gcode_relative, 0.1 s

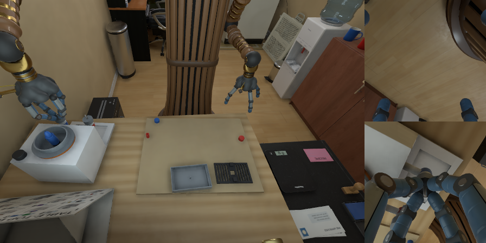R 550 -606 958, 0 0 -100, -94 33 0, 17, tips 0 -19 179, 18 -1 178, 1 18 178, -18 1 178. L 200 323 751, 0 11 -99, 20 -97 -10, 195, tips 0 110 179, 110 0 179, 0 -110 179, -110 0 179. Base. Camera 1036 -111 1492, -65 4 -76, 1 100 4

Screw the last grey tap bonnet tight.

T1 G91 G1 X0.0 Y0.0 Z0.0 A0.0 B0.0 C-10.4 S17.3
T1 M100 (middle) 0.1 -0.6 1.1
